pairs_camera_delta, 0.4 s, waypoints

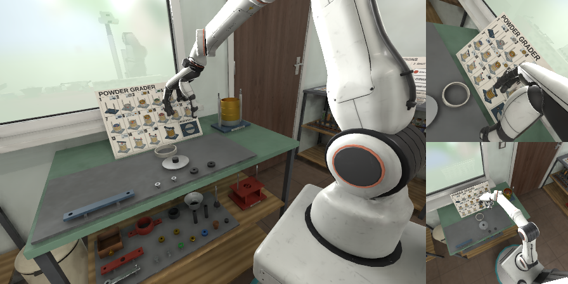R -134 -126 828, 6 90 43, -88 -16 46, 104, tips 22 4 176, 34 129 178, 9 129 178, -14 57 94, -31 56 85. Base. Camera 392, -6 -90 -43

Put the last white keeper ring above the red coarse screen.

position x=-64 y=+102 z=-26 rotation rx=-0.4 ry=-3.8 rz=-1.8 grip=+1 thumb thumb_x=+0 thumb_y=+0 thumb_z=+0 index index_x=+0 index_y=+0 index_z=+0 middle middle_x=+0 middle_y=-1 middle_z=+0 ring ring_x=+0 ring_y=-1 ring_z=+0 little little_x=+0 little_y=+0 little_z=+0 | base forward=+0 left=+0 turn_left=+0.0
